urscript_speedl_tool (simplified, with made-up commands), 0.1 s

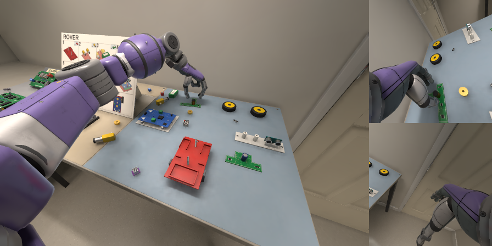R 490 73 83, 0 100 0, 52 0 85, 96, tips 15 -12 123, 21 106 124, 4 106 125, -13 107 122. L 43 291 538, 0 100 0, -99 0 -15, 40, tips 15 -19 125, 23 -74 125, 6 -74 125, -10 -40 66. Head 31 40. Camera 341, 0 64 76, 100 0 0

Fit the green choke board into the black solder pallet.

right: speedl(in_tool([0.000, 0.000, 0.000, 0.00, 0.00, 0.00]), a=5)
right: rq_move(0)
right: set_thumb([0.000, 0.000, 0.000])
right: set_index([0.000, 0.000, 0.000])
right: set_middle([0.000, 0.000, 0.000])
right: set_ring([0.000, 0.000, 0.000])
left: speedl(in_tool([-0.002, 0.002, 0.060, 0.00, 0.00, 0.00]), a=5)
left: rq_move(182)
left: set_thumb([0.000, 0.000, 0.000])
left: set_index([0.000, 0.000, 0.000])
left: set_middle([0.000, 0.000, 0.000])
left: set_ring([0.000, 0.000, 0.000])
set_head([0.00, 0.00])
